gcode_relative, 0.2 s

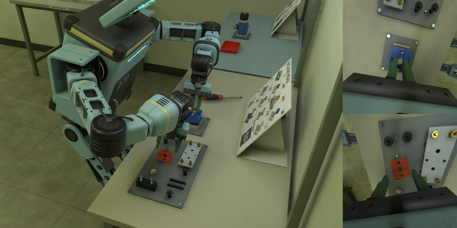R 364 -207 62, -21 -4 -98, 95 21 -22, 62. L 397 45 84, -1 -20 -98, -100 0 1, 14. Base. Camera 694 -1068 856, -28 77 -57, 94 35 1

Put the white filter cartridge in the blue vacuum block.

T2 G91 G1 X0.1 Y0.0 Z-3.2 A0.0 B0.0 C0.0 S0.0
